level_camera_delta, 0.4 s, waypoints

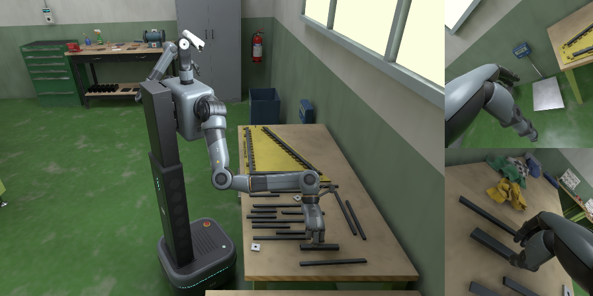R 314 854 765, 0 100 -4, -3 -4 -100, 25, tips 16 26 124, 25 68 125, 6 68 124, -13 40 66. L -234 564 1931, 5 100 2, -93 6 -36, 96, tips 17 13 122, 29 -106 123, 6 -107 125, -18 -107 121. Base. Camera 909, -2 51 86, 100 4 0

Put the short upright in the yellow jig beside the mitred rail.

R501530499499500500501t500500500i500500500m500500500r500500500 L500500500 B500500500
